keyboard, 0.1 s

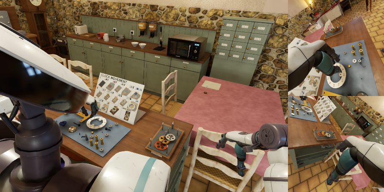R 385 587 511, 0 100 0, -21 0 98, 119, tips 21 -14 152, 30 130 154, 6 130 155. L -335 692 932, 0 100 0, -100 0 9, 15, tips 21 -40 153, 34 -76 155, 9 -76 155. Base. Camera 837, 2 50 86, 100 -3 0

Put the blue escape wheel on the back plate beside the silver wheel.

L> a22 w4 q1 x1
